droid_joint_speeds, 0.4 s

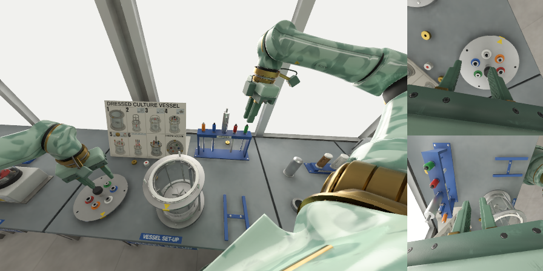R joints -18 100 39 115 150 -115 6, 362 -390 1150, 1 15 -99, -91 42 6, 18. L joints 101 22 -111 78 -103 83 -148, 540 114 973, -1 -6 -100, -5 100 -6, 50. Torso joints 367. Base. Head -34 42. Camera 126 -46 1411, 62 -41 -67, -55 -83 0

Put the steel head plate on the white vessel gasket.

[0.20, -0.01, -0.15, 0.08, 0.10, 0.07, 1.23, 0.84, -0.18, -0.03, -0.09, -0.48, 0.01, -0.05, -0.26, 0.55, 0.000, 0.000, 0.000, 0.000, 0.00, 0.00]
